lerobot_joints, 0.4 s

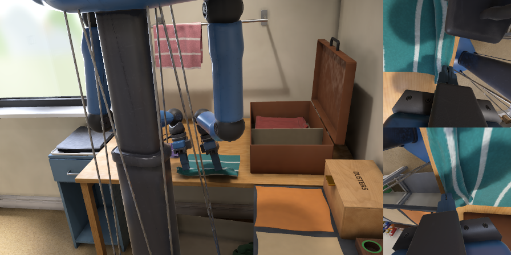R joints -37 -9 92 -8 -101 -68, 278 -109 813, -16 -30 -94, 95 21 -23, 2. L joints -33 -16 98 17 -84 -45, 247 27 812, -18 -23 -96, -95 -21 23, 4. Torso joints 798. Base. Camera -895 -507 1516, 85 37 -38, 37 -93 -8
{"right_j1.pos": -36.6, "right_j2.pos": -9.0, "right_j3.pos": 92.1, "right_j4.pos": -8.4, "right_j5.pos": -100.9, "right_j6.pos": -67.9, "right_grip.pos": 2, "left_j1.pos": -33.3, "left_j2.pos": -15.6, "left_j3.pos": 98.3, "left_j4.pos": 17.2, "left_j5.pos": -84.4, "left_j6.pos": -45.2, "left_grip.pos": 4, "t1.pos": 798.1, "forward.pos": 0.0, "left.pos": 0.0, "turn_left.pos": 0.0}

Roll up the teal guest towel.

{"right_j1.pos": -32.6, "right_j2.pos": 0.0, "right_j3.pos": 81.1, "right_j4.pos": -5.7, "right_j5.pos": -110.2, "right_j6.pos": -73.4, "right_grip.pos": 6, "left_j1.pos": -25.2, "left_j2.pos": -8.4, "left_j3.pos": 90.3, "left_j4.pos": 24.2, "left_j5.pos": -95.7, "left_j6.pos": -50.6, "left_grip.pos": 6, "t1.pos": 798.1, "forward.pos": 0.0, "left.pos": -0.2, "turn_left.pos": 0.0}
